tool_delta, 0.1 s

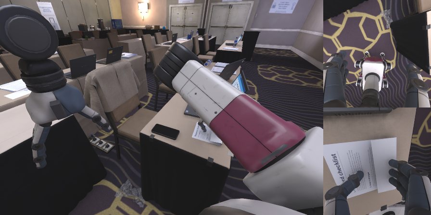R 272 491 520, 27 96 -12, 86 -29 -41, 55, tips 0 -39 144, 23 34 147, 0 34 147, -23 34 147. L -213 251 231, 0 100 0, 80 0 60, 126, tips 0 76 145, 23 -74 147, 0 -74 147, -23 -74 147. Camera 520, 0 55 83, 100 0 0

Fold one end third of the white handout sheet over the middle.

R500504505500499499508t500497501i500507500m500507500r500507500 L500501500500500500500
